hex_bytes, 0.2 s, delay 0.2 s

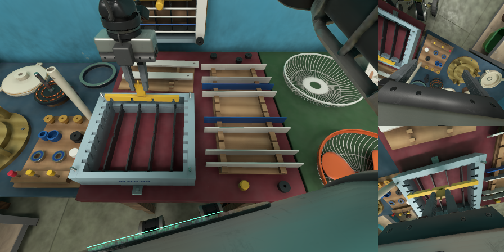R -125 299 313, 0 99 -14, 100 0 -2, 21. L -410 165 142, 0 100 0, -97 0 -23, 110. Base. Head -13 57. Camera 441, 0 84 54, 100 0 0

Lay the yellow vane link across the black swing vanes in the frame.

7178008EC8177BD7E5FEF800800800800800800000800800800800800
